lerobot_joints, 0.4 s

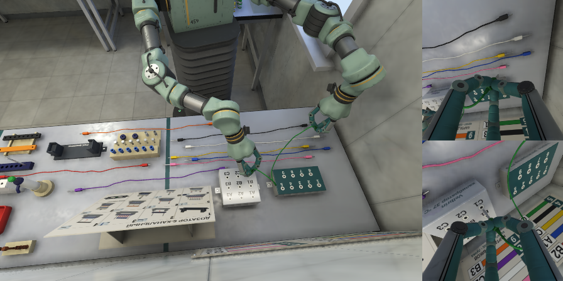R joints 77 9 -70 54 77 -71 38, 759 -16 128, 55 26 -79, 72 34 61, 3, tips 0 -6 140, 11 3 143, -11 2 143. L joints 91 25 -84 42 123 -107 -35, 686 276 170, 10 -8 -99, -5 99 -9, 3, tips 0 6 141, 11 -3 143, -11 -3 143. Torso joints 350. Base. Camera 920 -208 777, -44 13 -89, 29 96 0
{"right_j1.pos": 76.7, "right_j2.pos": 8.5, "right_j3.pos": -69.9, "right_j4.pos": 53.9, "right_j5.pos": 76.6, "right_j6.pos": -70.9, "right_j7.pos": 38.5, "right_grip.pos": 2, "right_thumb_x.pos": 0.0, "right_thumb_y.pos": -5.9, "right_thumb_z.pos": 140.4, "right_index_x.pos": 10.9, "right_index_y.pos": 2.5, "right_index_z.pos": 142.8, "right_middle_x.pos": -11.0, "right_middle_y.pos": 2.4, "right_middle_z.pos": 142.8, "left_j1.pos": 91.4, "left_j2.pos": 25.3, "left_j3.pos": -84.1, "left_j4.pos": 42.5, "left_j5.pos": 122.8, "left_j6.pos": -107.3, "left_j7.pos": -35.4, "left_grip.pos": 2, "left_thumb_x.pos": 0.0, "left_thumb_y.pos": 5.8, "left_thumb_z.pos": 140.7, "left_index_x.pos": 10.8, "left_index_y.pos": -3.0, "left_index_z.pos": 143.1, "left_middle_x.pos": -10.8, "left_middle_y.pos": -2.9, "left_middle_z.pos": 143.2, "t1.pos": 350.0, "forward.pos": 0.0, "left.pos": 0.0, "turn_left.pos": 0.0}

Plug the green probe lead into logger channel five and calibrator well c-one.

{"right_j1.pos": 76.7, "right_j2.pos": 8.7, "right_j3.pos": -69.9, "right_j4.pos": 54.4, "right_j5.pos": 76.5, "right_j6.pos": -71.1, "right_j7.pos": 38.9, "right_grip.pos": 2, "right_thumb_x.pos": 0.0, "right_thumb_y.pos": 1.7, "right_thumb_z.pos": 135.9, "right_index_x.pos": -13.1, "right_index_y.pos": -4.5, "right_index_z.pos": 126.8, "right_middle_x.pos": 12.0, "right_middle_y.pos": -4.8, "right_middle_z.pos": 127.8, "left_j1.pos": 91.4, "left_j2.pos": 25.8, "left_j3.pos": -84.1, "left_j4.pos": 43.6, "left_j5.pos": 122.9, "left_j6.pos": -107.3, "left_j7.pos": -34.7, "left_grip.pos": 5, "left_thumb_x.pos": 0.0, "left_thumb_y.pos": 2.8, "left_thumb_z.pos": 138.7, "left_index_x.pos": -16.2, "left_index_y.pos": 3.0, "left_index_z.pos": 124.1, "left_middle_x.pos": 16.2, "left_middle_y.pos": 3.1, "left_middle_z.pos": 124.2, "t1.pos": 350.0, "forward.pos": 0.0, "left.pos": 0.2, "turn_left.pos": 0.0}
